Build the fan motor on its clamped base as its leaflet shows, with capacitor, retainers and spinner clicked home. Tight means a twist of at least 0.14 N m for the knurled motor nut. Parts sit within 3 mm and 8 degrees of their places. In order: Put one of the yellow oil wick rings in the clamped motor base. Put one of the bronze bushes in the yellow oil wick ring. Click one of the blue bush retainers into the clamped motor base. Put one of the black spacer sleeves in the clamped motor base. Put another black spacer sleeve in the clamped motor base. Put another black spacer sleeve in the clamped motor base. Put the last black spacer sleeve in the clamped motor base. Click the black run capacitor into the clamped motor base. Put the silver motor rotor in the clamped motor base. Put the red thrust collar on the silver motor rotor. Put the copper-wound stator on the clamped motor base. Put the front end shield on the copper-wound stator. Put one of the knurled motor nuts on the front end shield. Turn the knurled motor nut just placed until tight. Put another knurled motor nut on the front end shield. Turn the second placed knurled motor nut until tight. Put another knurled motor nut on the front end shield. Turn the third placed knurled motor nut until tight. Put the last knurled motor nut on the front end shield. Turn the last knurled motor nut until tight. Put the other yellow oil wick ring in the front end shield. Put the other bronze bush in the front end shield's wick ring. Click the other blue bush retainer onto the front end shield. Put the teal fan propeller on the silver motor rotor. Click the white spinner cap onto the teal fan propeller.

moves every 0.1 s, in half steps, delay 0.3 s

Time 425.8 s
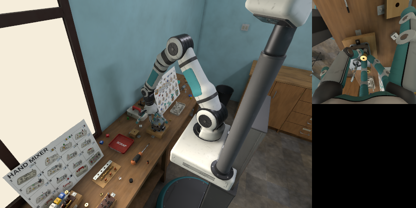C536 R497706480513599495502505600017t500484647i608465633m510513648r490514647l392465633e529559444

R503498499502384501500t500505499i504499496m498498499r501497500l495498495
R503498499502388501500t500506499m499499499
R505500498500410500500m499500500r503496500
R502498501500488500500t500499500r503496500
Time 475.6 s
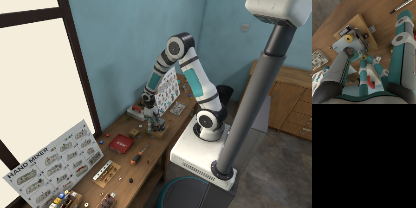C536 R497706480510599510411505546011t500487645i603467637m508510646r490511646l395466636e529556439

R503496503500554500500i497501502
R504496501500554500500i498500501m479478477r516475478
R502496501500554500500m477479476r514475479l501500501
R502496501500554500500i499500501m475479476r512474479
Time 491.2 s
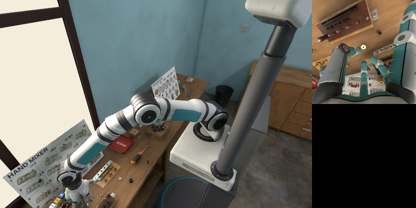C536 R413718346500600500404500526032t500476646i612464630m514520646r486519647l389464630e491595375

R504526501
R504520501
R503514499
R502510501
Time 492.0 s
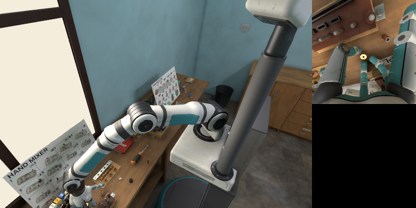C536 R414731346499600500403499526031t500476646i612464630m515518646r486519647l389464630e489604374

Rt500504500m496497500r503496500
Rt500504500m496497500r503496500
Rt500504500i502499498m496496500r503496500
Rt500504500m496496500r503496500
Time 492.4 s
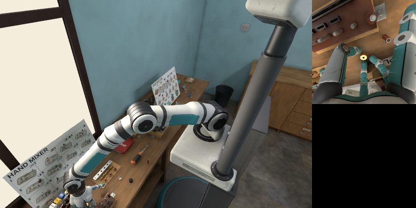C536 R414732346499600500403499526030t500477646i611464631m515517647r487519647l389464631e489604374

Rt500504500m496496500r503496500
Rt500504501m496496500r503495500
Rt500501500m499499499r501499499
Rt500503497i500501500m498497497r502497497l499500498
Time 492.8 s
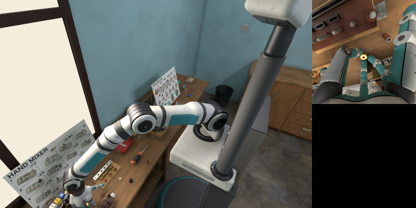C536 R414732347500600500403500526019t500482646i611464631m510513647r490514647l390464632e489605374

Rt500504497i497501503m497496497r503496497l501500501
Rt500505497i495501504l503501502
Ri496501503l503501502
Ri497501503l503501502
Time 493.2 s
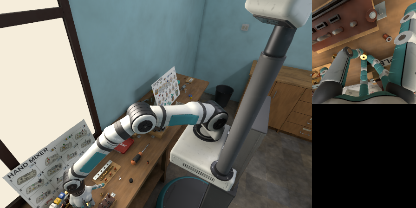C536 R414732347500600500404500526015t500483647i612464630m509512647r491512647l390464632e489605374

Ri495502503l506502504
Ri495502504l506502504
Rl506502504
Ri495501503l504501503
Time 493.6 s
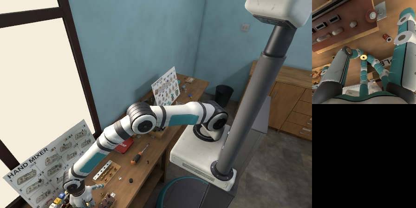C536 R414732346500600500404500526014t500484646i606466635m509511647r491512647l395466635e489605374

R502496501i498501501l503501502
hold
Ri499501501
hold
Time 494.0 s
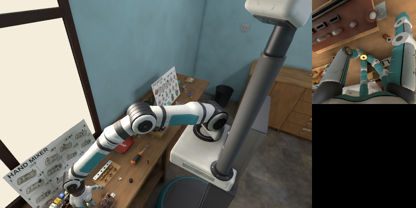C536 R414732346500600500404500526014t500484646i599468640m509511647r491512647l401468640e489605374

hold
R504488501
R504480501
R502474501
R502468501
R502460501
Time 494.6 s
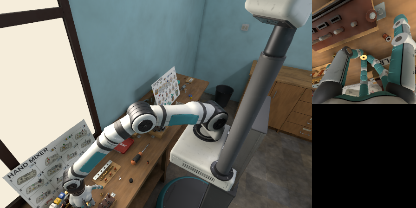C536 R414731347500600500404500526014t500484646i598469641m509511647r491512647l403468641e489604374

R504452501
R504436501
R508422507
R525414532500504500500
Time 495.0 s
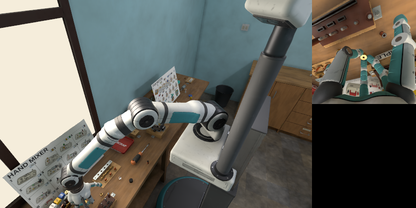C536 R414723347500600500404500526014t500484646i598469641m509511647r491512647l403468641e490599375

R545418560500508500500
R564440585501508498500
R576466600501508498500
R578478605501510498500
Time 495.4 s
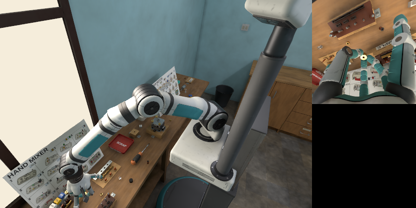C536 R417707351499600500404499528014t500484646i598469641m509511647r491512647l403468641e495586378

R580480606500510500500
R580480606500510500500
R580480606501510498500
R580480606503510499500
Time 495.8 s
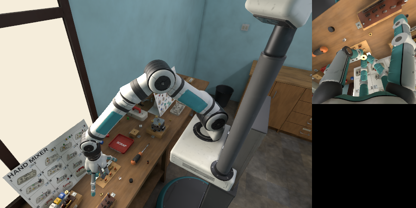C536 R433699373500600500406500535014t500484646i598469641m509511647r491512647l403468641e505568388

R578478605503512499500
R579478603501512498500
R578480605501512498500
R580480606503512499500
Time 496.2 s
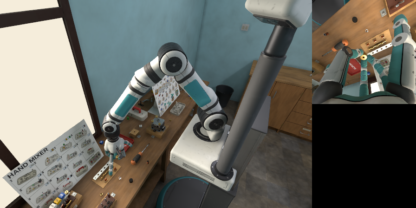C536 R451695397499600500409500542014t500484646i598469641m509511647r491512647l403468641e516556400

R580480606503512499500
R578480605500512500500
R577480607500510500500
R577478607503510499500
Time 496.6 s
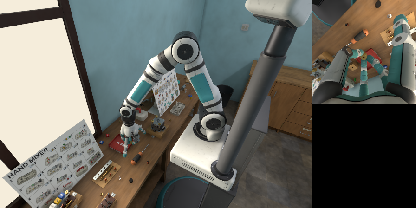C536 R469691420500600500414500551014t500484646i598469641m509511647r491512647l403468641e529548409

R578478605503512499500
R580480606503512499500
R579480608503510499500
R579480608501508498500
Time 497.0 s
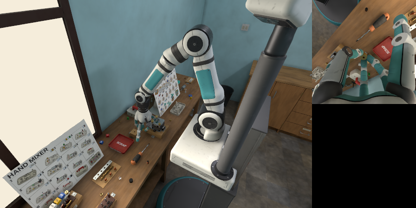C536 R486686443499600499418500558014t500484646i598469641m509511647r491512647l403468641e541543416

R577480609501508498500
R575490606503510497500
R572506599503510497500
R551538573503506499500
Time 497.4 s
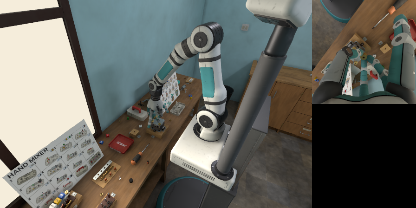C536 R504682466499600499423500564014t500484646i598469641m509511647r491512647l403468641e551542421

R528566541
R511570518501502498500
R502558505
R500546500
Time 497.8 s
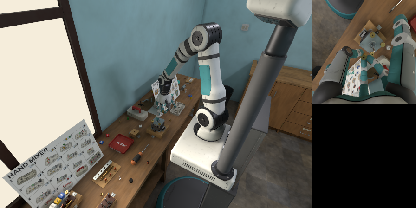C536 R517687484499600499427500568014t500484646i598469641m509511647r491512647l403468641e552544430

R501534498
R503518499
R502504501
hold
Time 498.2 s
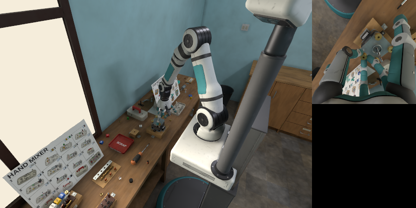C536 R517700485500600499427501569014t500484646i598469641m509511647r491512647l403468641e546549441

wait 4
R501500498
hold
hold
Rt500505498m498497499r502495498
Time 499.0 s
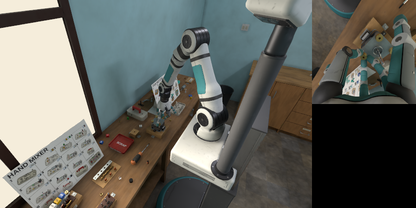C536 R517701485500600500427500569014t500484646i598469641m509511647r491512647l403468641e545551442

hold
hold
R502500501
R502504501
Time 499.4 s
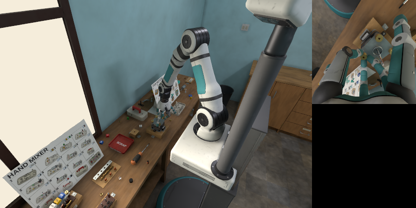C536 R517702485500600500427500569014t500484646i598469641m509511647r491512647l403468641e545551442

R503506499
R503508499
R503508499
R502508501
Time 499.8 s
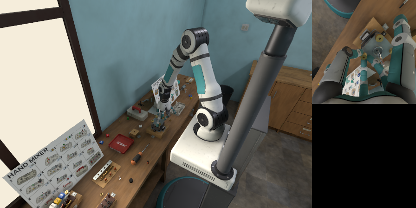C536 R517702485500600500427500569014t500484646i598469641m509511647r491511647l403468641e544551443

R500506500
R501504498t500502499m499498499r502498499
R503502499t500499500m500499500r501500500
Rm500501500r500501500
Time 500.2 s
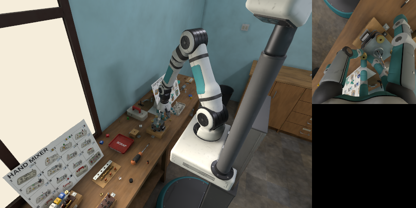C536 R517704485500600500427500569014t500484646i598469641m509511647r491511647l403468641e544552444

Rm501501500r499500500
Rt500499500r499501500
Rm501501500
Rt500497500m502503500r498503499
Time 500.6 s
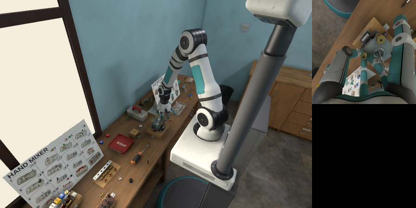C536 R517705485500600500427500569017t500482647i598469641m509512648r490513648l403468641e543553445

Rt500498500r498502499
Rt500499500i503499498m502503500r498502500l496499498
Ri509497494m501502499r499501500l491497494
Ri511496492r500501500l489496492
Ri509497493l490497492
Ri505498495l493498494
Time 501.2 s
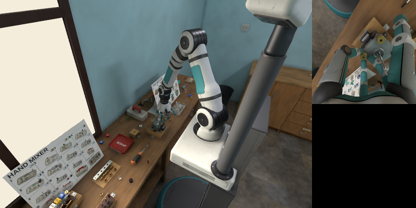C536 R517705485500600500427500569023t500480647i598469641m511515648r488515647l402468640e543553445

Ri504498496
Ri504499496
R504500501492498504500t500504500m498498500r503497500l498499498
R506504502480496510500t500505500m497496500r504496500
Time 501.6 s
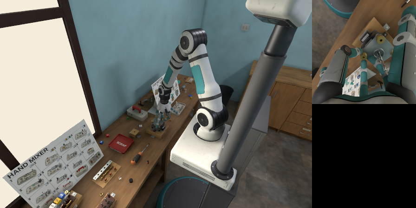C536 R517705485500600500427500569024t500480647i609465633m512516647r488516647l390464632e543553445

R505504504479518512500t500505500m497496500r504495500
R503502503489560507500t500506500m497496500r501499500
R503500499497592503500t500500499m497496500r500500499
R501498496502606501500t500504498m498498498r502497498
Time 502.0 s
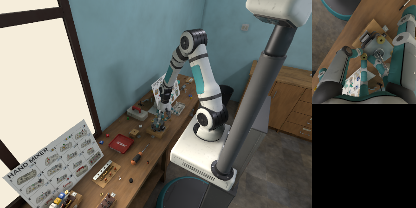C536 R518705485497600492426503567019t500483647i610465632m511514647r490514647l387463629e544554448

R501498496502608501500t500508495i501499499m496496496r505493496l504501503
R503498497500602500500t500512493i498500502m494493494r506491495l506502505
R503498497500594500500t500512493i495501504m493492494r507490494l506502505
R501498498500582500500i493502505r506491495l506502505
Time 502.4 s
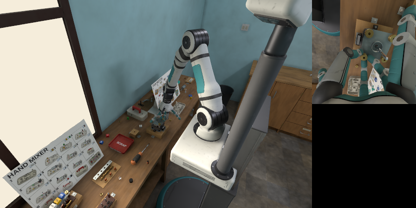C536 R518706486488599493479504598016t500484647i610465632m510512648r491513647l387463629e547553448

R501496498499574502500t500511494i494502505l506502505
R501498498499568502500t500509495i496501503m494493495r505492495
R501498498500552500500t500504498i501500500m498497498r502497498l500500499
R501496498500532500500t500499500i503499498m501500500r500500499l496499497
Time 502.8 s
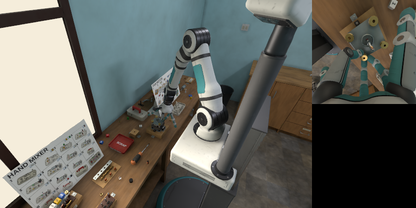C536 R518706485487599503550504587013t500486646i605466636m509512646r492512647l393465634e547552446

R501498498502494501500m500501500r500501500
R502498501502456501500t500499500m500501500
R502498501500440500500m500501500r499500500
R502498501500432500500t500498500m501502500r499502500
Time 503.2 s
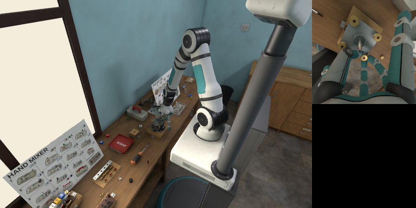C536 R518706485488599508580505560015t500485647i604466637m510512647r491513647l396466636e546551444

R502500501500422500500t500496500m502503500r498503500
R501500503500412500500r498503499
R501500503500400500500i503499498l498499499
R501498503500390500500t500501500i507498493m499499500r501499500l494498495
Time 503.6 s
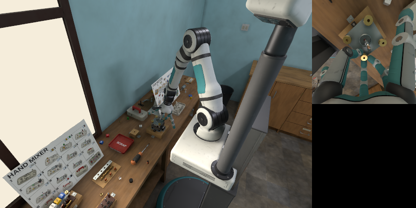C536 R518706485486599503548504588018t500483647i605466636m510514647r490514647l393465634e547552445

R500498500500386500500t500505500m497496500r502496500
R500498500500388500500t500506500
R500498500500450500500t500506500m496496500r503496500
R503500499500538500500t500500499m496495500r503496500
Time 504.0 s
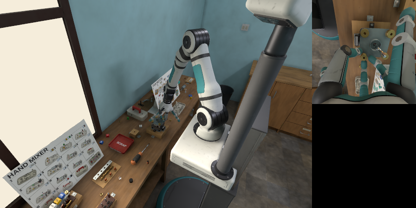C536 R518706486488599493474504597024t500480647i607465634m512516647r488517646l390464632e547553448

R503500499500590500500t500500499m499499499r502498500
R503498497500608500500t500506497m497496497r501497498l501500500
R503498497500608500500t500512495i501499499m495494495r503495496l503501503
R504500495500602500500t500514493i498500502m494492494r504491494l506502505
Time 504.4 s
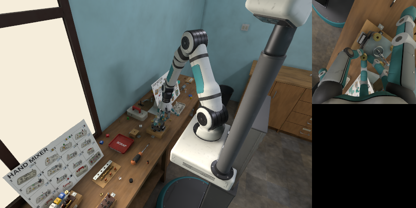C536 R518706486491599489445504583015t500484648i608465633m509513648r491513647l387463629e546554449

R503498497500592500500i496501503r503490494l506502505
R501498498500580500500i495502504l506502505
R501498496500572500500i495502504r502489495l506502505
R503498497500566500500t500509495m496494496r502492496l504501503
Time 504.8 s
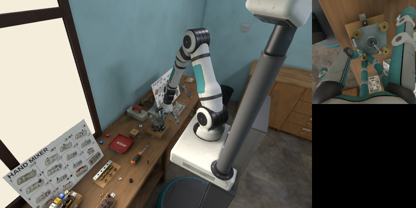C536 R518706485486599499523504597013t500486647i607465634m508511647r493514647l390464632e547552447

R503498497500550500500t500503499i500500499m499498499r501497499l500500499
R501498496500526500500t500499500i503499498m501500500r500501500l496499497
R503498499500486500500l496499497
R502498501500452500500t500499500m500500499
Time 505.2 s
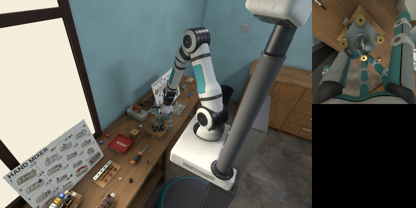C536 R518706485488599507572504569013t500486647i602467639m508511646r492513646l397466637e546551444

R502498501500438500500m500501499r499500499
R502498501499430502500t500497500m502502500r498502500
R502498501499418502500t500496499m503503500r497503500
R501500503500408500500
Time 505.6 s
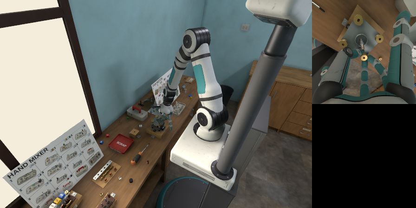C536 R518706485488599506568504574017t500484647i603467638m509513647r492515647l394465635e546551445

R501500503500398500500i504499497m501502500r498501500l497499497
R499498502500390500500t500502500i509497492m499499500r499498500l493498494
R500498500500386500500t500505500i509497492m497496500r502496500l494498495
R500500500500394500500r502496500
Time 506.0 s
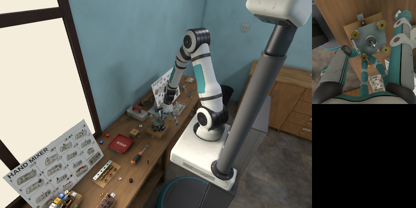C536 R518706485486599497512504599023t500480647i603466637m512516646r490517646l394465635e547553447

R502498501500466500500t500505500m497496500r503496500
R503498499500552500500t500499500m497496500r503496500
R503498497502598501500t500499500m498497500r500499500
R503498497500610500500t500505498i500500499m498497498r501496498
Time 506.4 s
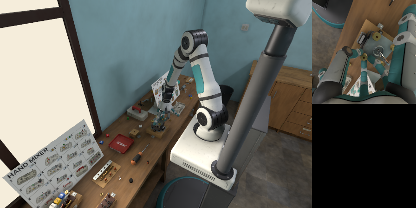C536 R518706485493599488434504575018t500483647i611464631m510513647r490514647l387463629e545555450

R503498497500606500500t500510495i498501502m495495495r504494495l503501503
R503500497500600500500t500512493i495502505m493493493r506491494l507502506
R503498497500590500500t500511494i494502505r505492495l507502506
R503498499500580500500i493502505l506502505
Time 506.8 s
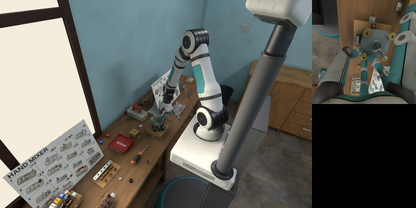C536 R517706486487599494487504599016t500483647i611464631m510511648r491513647l387463629e547553448

R503498497502572501500i494502504l506502505
R503496497502562501500t500507497i498501502m495496497r503494497l503501502
R501498498500544500500t500502499i503499498m499499499r501499499l499500499
Rt500500499i504499497m500501500r500501500l497499497
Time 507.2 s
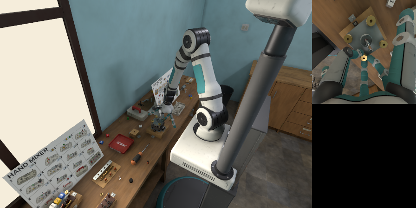C536 R517706485487599503555504584014t500485646i604466637m510511646r492513646l394465635e547552445

R503498499500480500500t500499500r499500500l493498495
R504498499500448500500t500499500m500501500r499500500
R504498501499436502500t500499500r499501500l496499497
R502498501499428502500t500497499m502502499r498503499l497499497
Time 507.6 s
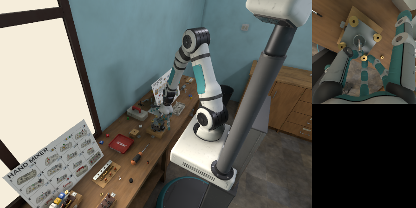C536 R517706485489599508579504561016t500484646i604466637m511512647r492514647l399467639e546551444

R501498503500416500500t500497500r498502500l498499499
R501500503500406500500i502499498m502502500l496499497
R500500500500398500500i505498496m500502501
R499498502500390500500t500501500i507497494m498500500r500498500l494498494
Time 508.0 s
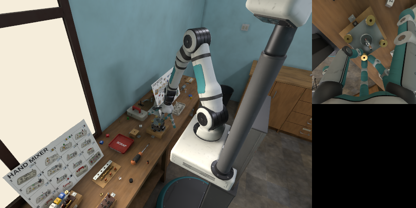C536 R518706485486599502543505590019t500483646i606466636m511513646r491515646l394466636e547552446

R499498502500384500500t500504500m496497500r502496500
R500500500500404500500r502496500
R503498499500484500500t500504500m497497500r503496500
R503498499500564500500t500499500m497496500r503496500
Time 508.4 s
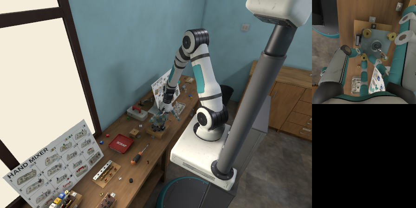C536 R518706486489599491466504594023t500481646i610464631m512515647r489516647l391465632e546554449

R503498497500602500500t500502499m499499499r501498499
R503498497500610500500t500506497i499501501m498497498r501495497l501500502
R504500495500606500500t500510495i496502504m495494495r504492494l504501503
R503500497500598500500t500511494i493502506m494493494r505492494l506502505
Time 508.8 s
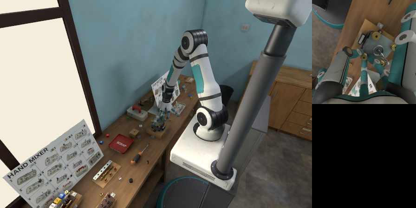C536 R517706486491599490451504587016t500483647i613463629m509512647r492513647l388463629e546554449

R501498496500588500500t500509495r506492495l506502505
R501498496502576501500i494502505m493494495l506502505
R501498498502570501500i494502505l506502505
R501498498500560500500t500505498i498501502m496496498r503496498l502501501
